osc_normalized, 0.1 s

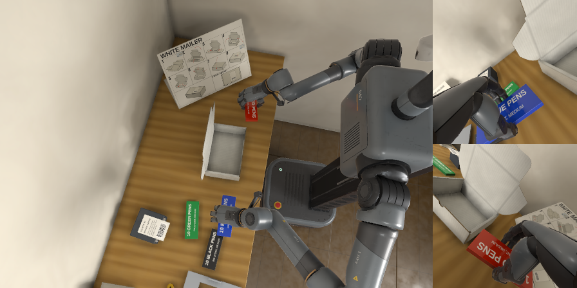R 429 -210 124, 0 0 -100, 99 17 0, 51, tips 17 12 124, 26 79 125, 6 79 125, -15 79 121. L 471 288 133, -1 -1 -100, -100 1 1, 51, tips 17 -11 124, 26 -79 125, 6 -79 125, -15 -79 121. Base. Camera 486 407 1309, 6 -33 -94, -99 -15 -1

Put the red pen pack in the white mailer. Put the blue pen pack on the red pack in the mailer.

[0.052, 0.151, 0.039, -0.003, 0.001, -0.033, 0.25, 0.000, 0.000, 0.000, 0.000, 0.000, 0.000, 0.000, 0.000, 0.000, 0.000, 0.000, 0.000, 0.000, 0.000, 0.000, 0.000, 0.000, 0.000, 0.24, 0.000, 0.000, 0.000, 0.000, 0.000, 0.000, 0.000, 0.000, 0.000, 0.000, 0.000, 0.000, 0.000, 0.000, 0.000]
